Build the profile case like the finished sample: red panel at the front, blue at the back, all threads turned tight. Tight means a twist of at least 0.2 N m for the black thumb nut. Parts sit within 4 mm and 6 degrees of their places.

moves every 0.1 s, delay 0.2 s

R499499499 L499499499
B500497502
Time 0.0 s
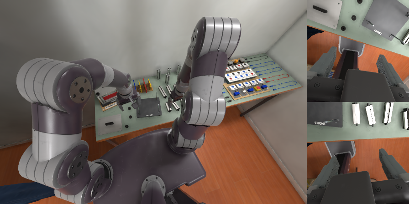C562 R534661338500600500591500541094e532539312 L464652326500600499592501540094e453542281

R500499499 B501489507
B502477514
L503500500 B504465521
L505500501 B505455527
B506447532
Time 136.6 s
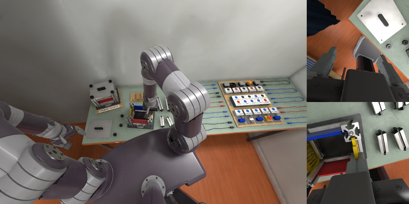C562 R492692333500600500600500494005e500567323 L389669282500600500579500561094e409546266

hold
hold
hold
hold
R501501500
R501503500
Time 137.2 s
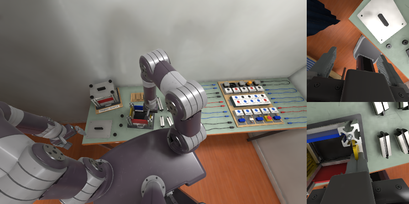C562 R492695333500600500600500494005e499569324 L389669282500600500579500561094e409546266

R501504499
R501504499
R501505499
R501505500
hold
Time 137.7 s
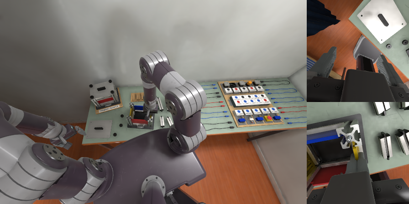C562 R492698333500600500600500494005e499572324 L389669282500600500579500561094e409546266

hold
hold
hold
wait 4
R501499500500500500515
hold
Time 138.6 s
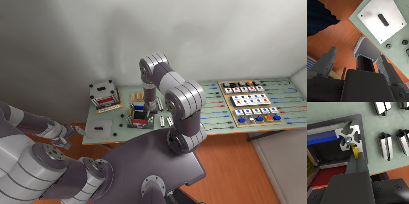C562 R492699333500600500600500494005e499573325 L389669282500600500579500561094e409546266

hold
hold
R500495499
R500485499
R502472500
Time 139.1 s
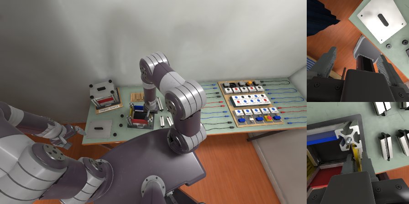C562 R492698333500600500600500494020e499572324 L388669282500600500579500561094e409546266

R505461502500499500500e515467484
R511457508500497500526e524465481
R521464517500496500500e529473489
R532477524499495500500e528485502
R538493530499495500500e527498514
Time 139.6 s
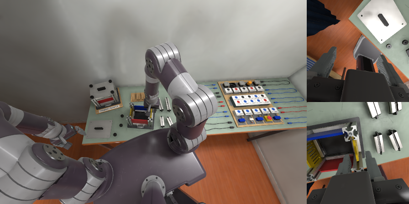C561 R496680337500600501600500497046e508557318 L389669282500600500579500561094e409547266

R540506532500495500500e525509521
R539517531500495499500e523517526
R537524529500495499500
R535530526501495499500
R531535523501495499500
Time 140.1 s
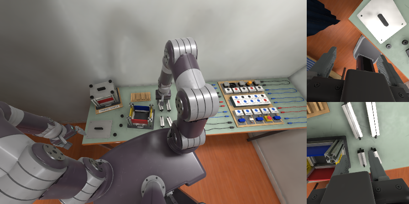C562 R515684353499600499600501507046e521562328 L388669282500600500579500561094e408546266

R525539518501496499500
R519539513501496499500
R511533507501497500500
R505522503
R502510500
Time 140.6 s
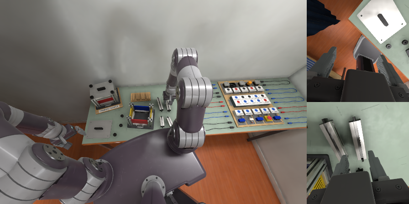C562 R526701362500600500599500514046e527577338 L388669282500600500579500561094e408546265

hold
hold
R501500499
R501501499
R501509500
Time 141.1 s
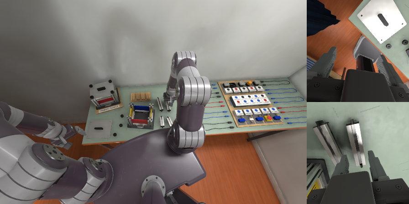C562 R527705363500600500599500514046e529582341 L388669282500600500579500561094e408546266

R501519501500499499500
R501524501
R501524500
R501516500
hold
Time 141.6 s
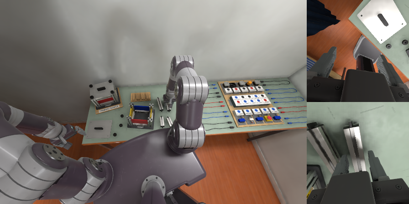C562 R527714363501600500599499515046e528589343 L388669282500600500579500561094e408546266

R500499499
R500498499500500500474
R500499499
hold
hold
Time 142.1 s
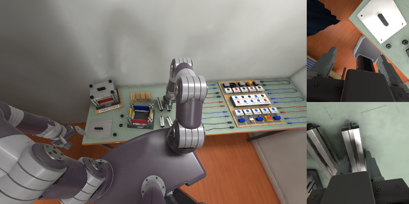C562 R527717364501600500599499515029e528593344 L388669282500600500579500561094e408546266

hold
hold
R500489499
R500477499
R498464499500499500500
R495456498500496500500
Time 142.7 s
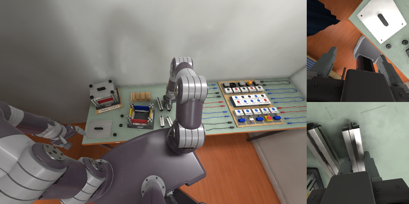C562 R527712363501600500599499515029e528588342 L388669282500600500579500561094e408546265

R488453496500487500500
R479454494500478501500
R472457492499473501500
R468460491499472500500
R465463490500473500500
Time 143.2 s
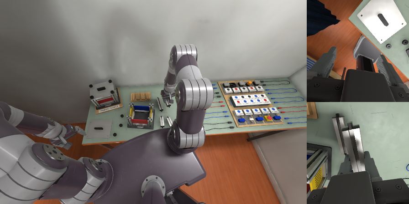C562 R519689361500600501591499541029e523568334 L388669282500600500579500561094e408546266

R463465489500473501500
R461467488499473501500
R460470488499472500500
R457475488499472500500
R455482487499472501500
